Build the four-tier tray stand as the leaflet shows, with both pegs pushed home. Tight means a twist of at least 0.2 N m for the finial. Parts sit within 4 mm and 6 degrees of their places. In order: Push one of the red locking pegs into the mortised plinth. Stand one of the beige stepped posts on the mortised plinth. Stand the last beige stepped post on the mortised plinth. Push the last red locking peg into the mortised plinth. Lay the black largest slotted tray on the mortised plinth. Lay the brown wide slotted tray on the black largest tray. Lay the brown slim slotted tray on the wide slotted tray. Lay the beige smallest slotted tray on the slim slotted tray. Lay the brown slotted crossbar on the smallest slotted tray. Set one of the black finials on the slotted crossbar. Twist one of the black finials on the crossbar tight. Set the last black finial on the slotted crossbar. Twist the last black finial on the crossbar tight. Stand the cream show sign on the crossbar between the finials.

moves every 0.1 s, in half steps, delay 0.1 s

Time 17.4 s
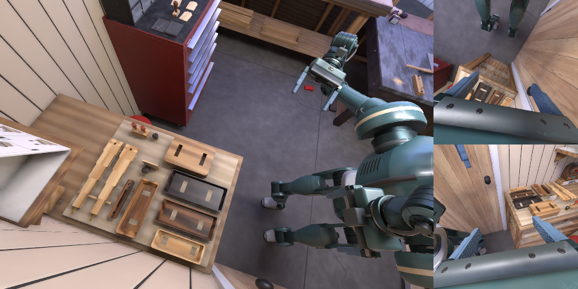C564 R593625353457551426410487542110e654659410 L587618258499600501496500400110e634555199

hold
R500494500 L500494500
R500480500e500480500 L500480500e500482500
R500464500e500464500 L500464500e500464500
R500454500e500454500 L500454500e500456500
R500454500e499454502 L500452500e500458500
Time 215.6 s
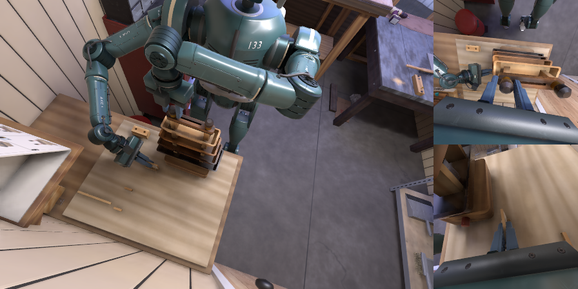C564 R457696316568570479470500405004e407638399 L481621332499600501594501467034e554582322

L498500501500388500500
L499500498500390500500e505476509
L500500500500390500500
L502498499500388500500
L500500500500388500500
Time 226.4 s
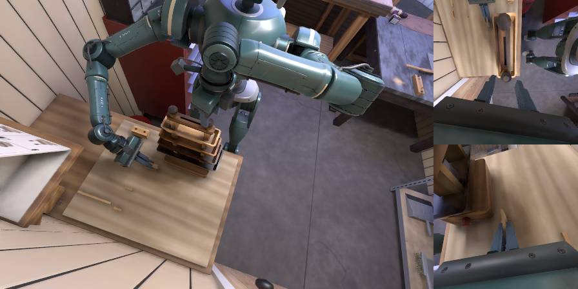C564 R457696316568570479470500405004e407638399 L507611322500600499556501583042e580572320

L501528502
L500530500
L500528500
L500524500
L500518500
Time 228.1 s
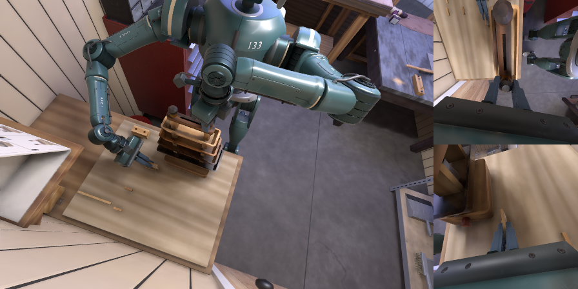C564 R457696316568570479470500405004e407638399 L507621322499600499556501583026e582577317

L500500500500560500500
L500500500500570500500
L501500502499564498500
L501500502499540498500
hold
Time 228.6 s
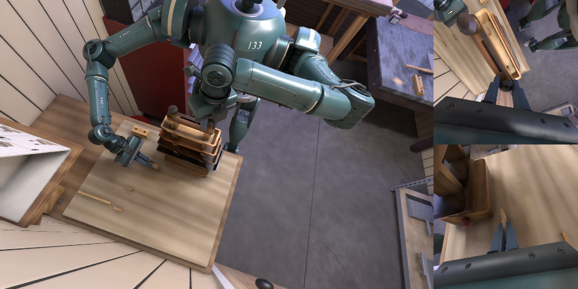C564 R457696316568570479470500405004e407638399 L507621322499600499588501547026e581580316

L500500500500504500500
hold
L500500500500502500512
hold
R500498500 L500498500500500500500
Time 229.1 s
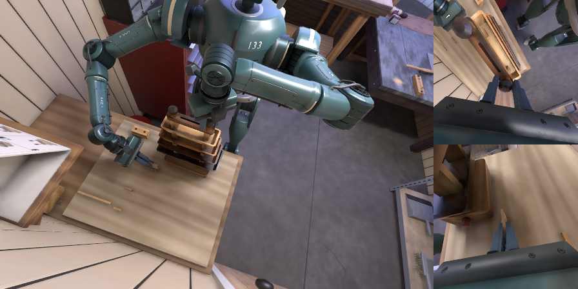C564 R457696316568570479470500405004e407638399 L507621322500600499590501544034e581580316

R500492500 L500492500
R500480500 L500484500e502486506
R504464499498500501500 L502476499
R510448497498498499500 L503470497
R519432494497498497500 L513468488497502503500
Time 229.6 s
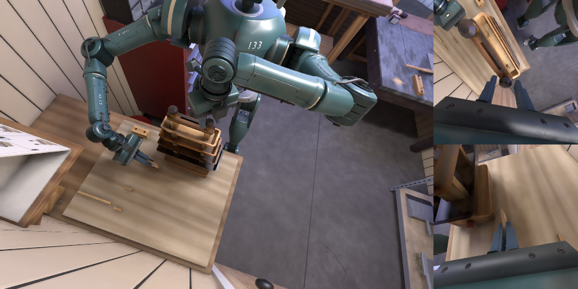C564 R458689316568570478470499404004e406635400 L508616322500600499590501544038e581577317

R527418492495498497500 L522474477493502504500
R535406492493498496500 L536492465493502504500
R541398492493496496500 L545512456493502506500
R544398495493496496500 L551536454497502503500
R548400499493498496500 L554550457
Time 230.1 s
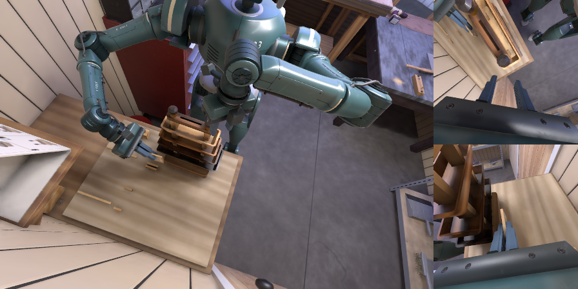C564 R466666314570567476472495404004e404630399 L516615314495600494590507542038e590578316

R544400502494498495500 L552556464503498497500
R542398502e500466479 L548554472507496494500
R542398502e502458472 L538544479507498494500
R540400503 L527532484507498496500
R542402507502502501500 L514516492
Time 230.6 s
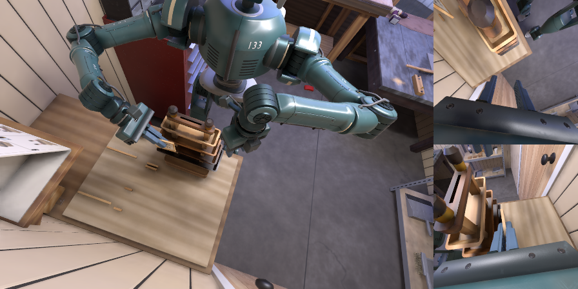C564 R478638314572565475473493404004e404621394 L528628305499600498590502544038e602588315

R545406512505504503500
R550414523507504502500
R551432531507504502500
R547452539507504504500
R541472540507504504500
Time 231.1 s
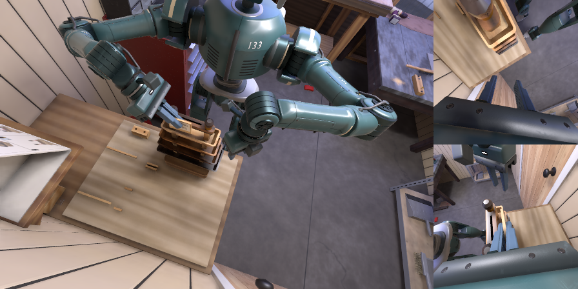C564 R490616320569568476470497405004e407610385 L529629305499600499590501544038e603589315

R528488533507502502500
R520498525504500501500
hold
hold
R500500500
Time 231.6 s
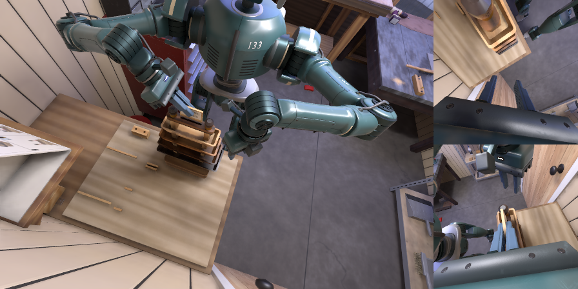C564 R496614327568570478469500405004e408607384 L529629305499600499590501544038e603589315

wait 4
R500502500
hold
R498504501
R498508501
R500510500
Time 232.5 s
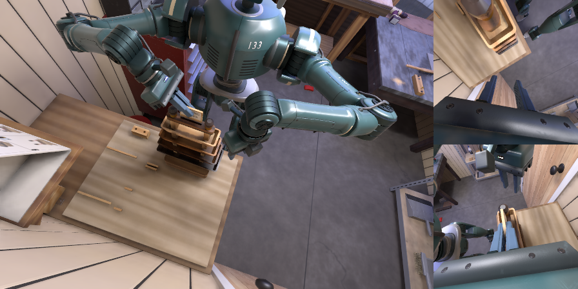C564 R496615327568570478469500405004e408607384 L529629305499600499590501544038e603589315

R500510500
R500510500
R500510500
R499510498
R499510498
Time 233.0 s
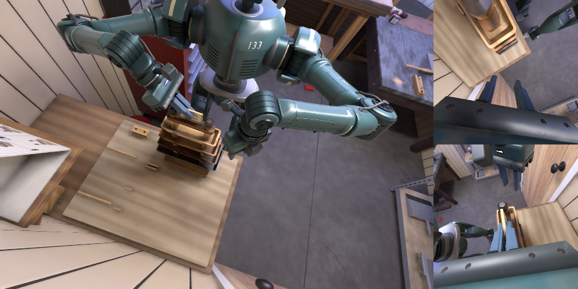C564 R496618327568570478469500405004e407608385 L529629305499600499590501544038e603589315

R500508500
R498508501
R498508501
R500506500
hold
